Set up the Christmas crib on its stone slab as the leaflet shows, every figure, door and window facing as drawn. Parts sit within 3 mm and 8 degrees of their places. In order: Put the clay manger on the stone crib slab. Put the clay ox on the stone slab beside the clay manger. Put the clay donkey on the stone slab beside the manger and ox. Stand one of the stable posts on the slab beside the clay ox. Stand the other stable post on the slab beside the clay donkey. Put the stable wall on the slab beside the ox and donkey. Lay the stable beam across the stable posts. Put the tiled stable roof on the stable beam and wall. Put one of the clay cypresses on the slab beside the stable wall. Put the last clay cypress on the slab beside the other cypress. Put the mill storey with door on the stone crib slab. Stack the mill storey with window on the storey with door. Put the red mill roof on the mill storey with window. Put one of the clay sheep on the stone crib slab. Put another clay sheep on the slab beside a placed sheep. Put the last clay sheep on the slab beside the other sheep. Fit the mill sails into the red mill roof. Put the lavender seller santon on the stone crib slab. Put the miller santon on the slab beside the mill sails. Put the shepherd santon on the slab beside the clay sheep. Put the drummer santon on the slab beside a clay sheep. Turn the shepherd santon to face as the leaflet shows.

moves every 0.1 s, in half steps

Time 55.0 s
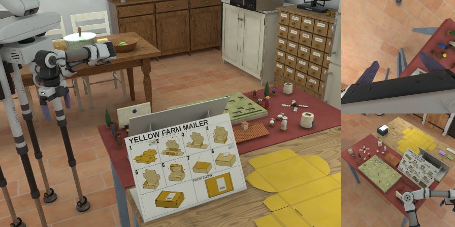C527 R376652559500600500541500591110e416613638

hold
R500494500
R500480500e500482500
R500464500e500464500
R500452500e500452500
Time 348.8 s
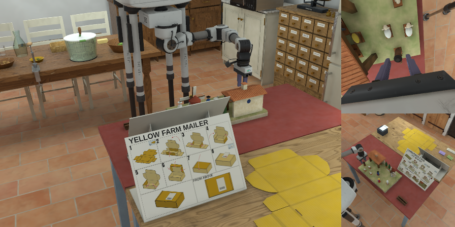C527 R587688683500600500463500593042e569632772

R500552500
R500542500
R500530500
R500516500
hold
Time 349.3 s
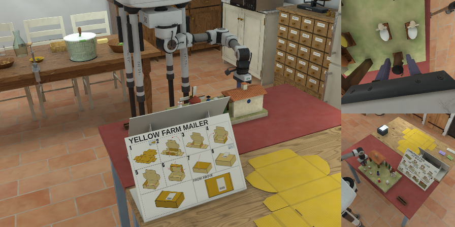C527 R587697683500600500463500593042e569636772

hold
R500500500500500500460
R500500500500500500460
R500500500500500500460
hold
R500500500500500500473
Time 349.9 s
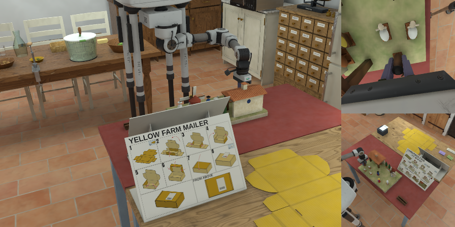C527 R587697683500600500463501593022e569637772

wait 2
R500494500
R500486500
R500476500
R500474500
R500482500
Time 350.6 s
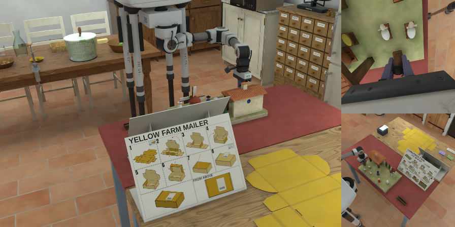C527 R587693683500600500463501593022e569634772

R500492500
hold
hold
R500500500500490500500
R500502500500478500500
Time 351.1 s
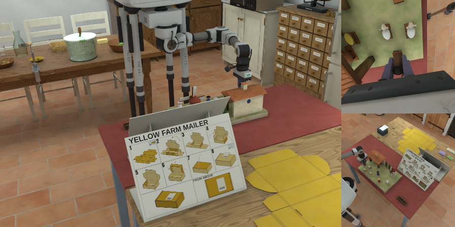C527 R587692683500600500461501592022e569634772

R500502500500462500500
R500502500500446500500e499508503
R500502500500430500500
R498502501501420502500
R498502501499414503500
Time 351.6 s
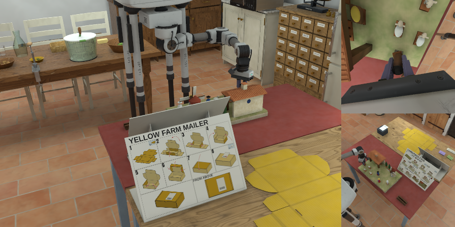C527 R586693683500600500420500560022e569635772

R498504501498412501500
R498504501498412501500
R500502500501416502500e500508500
R500502500501424502500
R500502500500436500500
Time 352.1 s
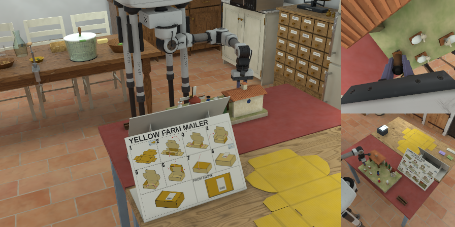C527 R586694683499600499401499488022e569636772

R500502500500452500500
R500500500500468500500
R500500500500484500500
hold
hold
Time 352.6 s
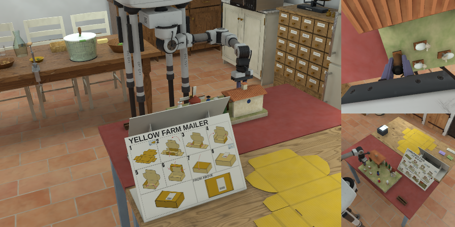C527 R586694683500600499407499463022e569636772

hold
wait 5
R500504500
R501508502
R501510502
R500510500
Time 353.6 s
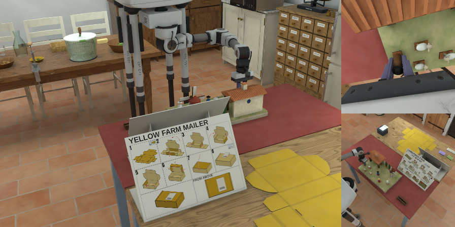C527 R586695684500600499407499463022e568637773

R500510500
R500508500
R500508500
R500506500
R500504500
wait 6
R500504500500500500521
hold
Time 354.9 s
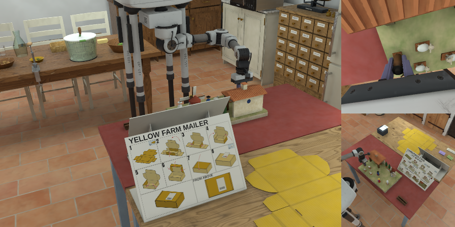C527 R586697684500600499407500463022e568638773

hold
hold
hold
hold
hold
hold
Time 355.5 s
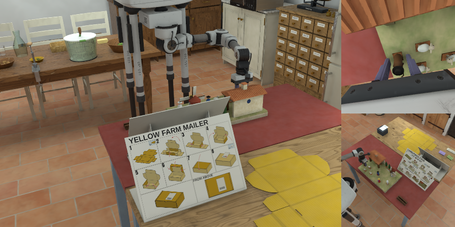C527 R586698684500600499407500463043e568638773

R500488500
R500466500
R500440500
R500418500e503468496
R502404499501500502540
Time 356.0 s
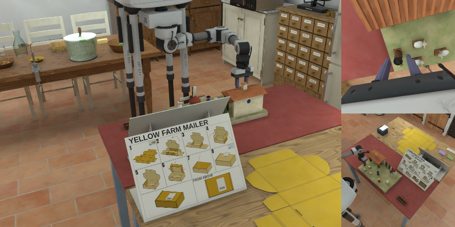C527 R586686684500600499407500463043e569633773

R502394499501500502540
R500388500500500500540
R499386503500500500540e493422495
R489396508500500500540e484414504
R467412518500500500540e477430517
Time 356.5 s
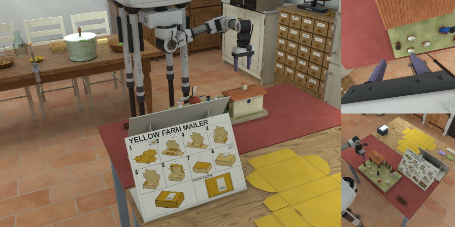C527 R585658684500600499407500463074e567615772

R448450526
R437504531
R443540529
R459548520
R477534512
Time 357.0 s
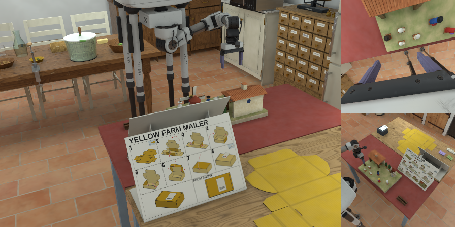C527 R572658691500600499407500463099e562614780

R491518505
hold
hold
hold
hold
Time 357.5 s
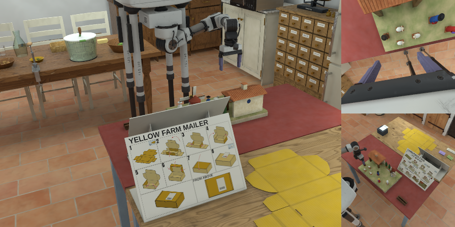C527 R571660692500600499407500463099e562615781

hold
hold
hold
hold
hold
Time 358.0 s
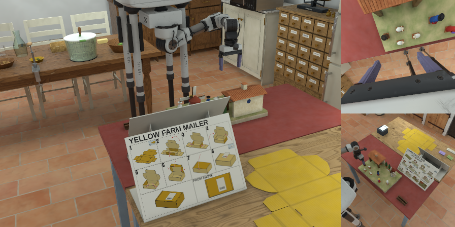C527 R571660692500600499407499463099e562615781

done
